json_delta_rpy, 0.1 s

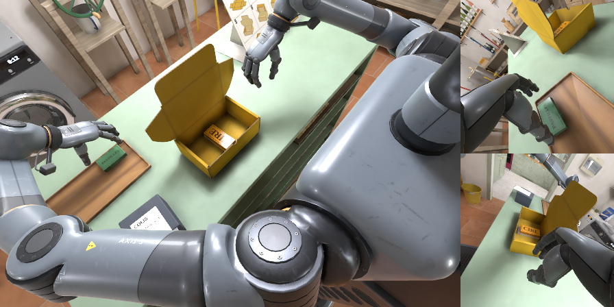R 412 -189 140, -15 5 -99, 35 94 -1, 34, tips 17 21 124, 26 72 125, 6 72 125, -15 72 121. L 656 285 75, 11 0 -99, 0 100 0, 92, tips 16 7 124, 29 -101 125, 6 -101 124, -17 -101 121. Base. Camera 99 252 646, 38 -31 -87, -74 -67 -8

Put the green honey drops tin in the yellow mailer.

{"left": {"position": {"x": -2.1, "y": 0.8, "z": -16.2}, "grip": 0.95}}
